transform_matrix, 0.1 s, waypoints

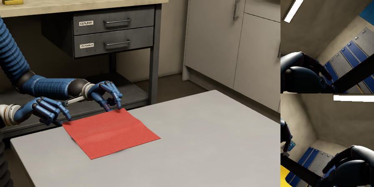R 556 -65 -2, 92 -1 -39, 39 -14 91, 24, tips 16 13 144, 15 69 142, 6 35 79, -9 32 71. L 675 58 -3, 73 -57 -39, -38 14 -91, 24, tips 16 -12 145, 15 -68 143, 6 -35 80, -9 -31 70. Camera 1002 -994 560, -21 89 -41, 97 24 3
right matrix: 0.069 0.387 0.920 0.556 0.990 -0.142 -0.014 -0.065 0.125 0.911 -0.393 -0.002; gripper: 0.024; thumb: 0.016 0.013 0.144; index: 0.015 0.069 0.142; middle: 0.006 0.035 0.079; ring: -0.009 0.032 0.071
left matrix: -0.570 -0.382 0.728 0.675 -0.813 0.135 -0.566 0.058 0.117 -0.914 -0.387 -0.003; gripper: 0.024; thumb: 0.016 -0.012 0.145; index: 0.015 -0.068 0.143; middle: 0.006 -0.035 0.080; ring: -0.009 -0.031 0.070

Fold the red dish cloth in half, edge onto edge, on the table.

right matrix: 0.069 0.390 0.918 0.557 0.990 -0.141 -0.015 -0.065 0.124 0.910 -0.396 0.004; gripper: 0.015; thumb: 0.015 0.019 0.144; index: 0.015 0.063 0.142; ring: -0.009 0.032 0.070
left matrix: -0.571 -0.393 0.721 0.675 -0.812 0.139 -0.567 0.058 0.122 -0.909 -0.398 0.003; gripper: 0.016; thumb: 0.015 -0.016 0.145; index: 0.015 -0.061 0.143; ring: -0.009 -0.032 0.070
